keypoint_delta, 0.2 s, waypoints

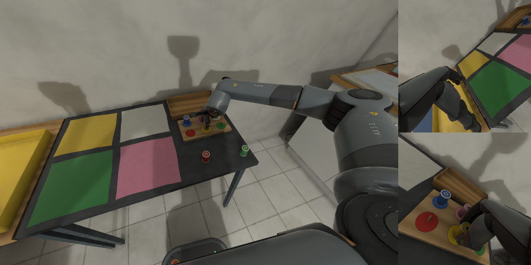R 35 508 519, 0 100 0, -15 0 99, 22, tips 17 25 123, 25 64 124, 6 64 125, -14 43 56. L -550 322 103, 0 100 0, 21 0 -98, 96, tips 17 13 122, 29 -106 123, 6 -107 125, -18 -107 121. Base. Head -12 48. Camera 553, 0 74 67, 100 0 0

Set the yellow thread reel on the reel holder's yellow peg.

R500506500497499515502499485t502516496i499492497m500492497r500500500 L500500500 B500500500 E500500
